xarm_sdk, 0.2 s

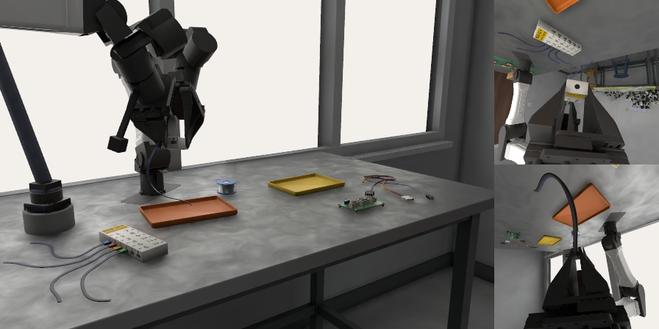R 272 31 195, -10 69 -72, -98 -20 -6, 9. L 268 102 182, 16 -71 -69, 98 16 6, 35. Camera 730 -677 336, -36 91 -22, 93 37 -1
right.set_servo_cartesian([271.9, 31.2, 195.3, -175.4, 44.1, -75.3])
right.set_gripper_position(102)
left.set_servo_cartesian([267.7, 102.1, 182.1, 174.7, 46.2, 95.6])
left.set_gripper_position(391)

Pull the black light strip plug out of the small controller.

right.set_servo_cartesian([271.9, 31.1, 195.3, -175.4, 44.1, -75.3])
right.set_gripper_position(0)
left.set_servo_cartesian([267.8, 102.5, 182.1, 174.7, 46.2, 95.6])
left.set_gripper_position(278)
